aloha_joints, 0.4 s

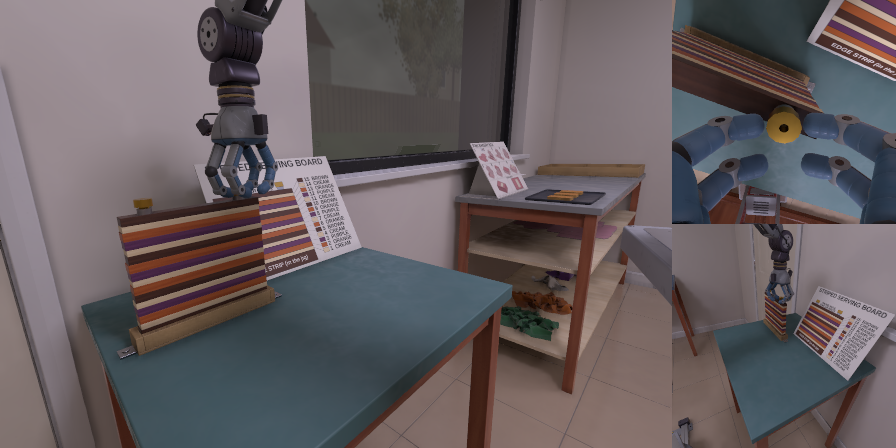R joints 9 43 88 0 49 75, 805 -92 1054, 0 1 -100, 11 -99 -1, 28, tips 19 -22 131, 18 22 130, -18 21 130, -18 -21 131. Torso joints 558. Base. Camera 385 331 1132, 48 -85 -23, -87 -49 -4
[0.150, 0.751, 1.535, 0.007, 0.861, 1.309, 0.22, 0.019, -0.022, 0.131, 0.018, 0.022, 0.130, -0.018, 0.021, 0.130, -0.018, -0.021, 0.131, 0.558, 0.000, 0.000, 0.000]

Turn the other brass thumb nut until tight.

[0.169, 0.774, 1.489, -0.002, 0.884, 0.363, 0.22, 0.019, -0.022, 0.131, 0.018, 0.022, 0.131, -0.018, 0.021, 0.130, -0.018, -0.022, 0.131, 0.558, 0.000, 0.000, 0.000]
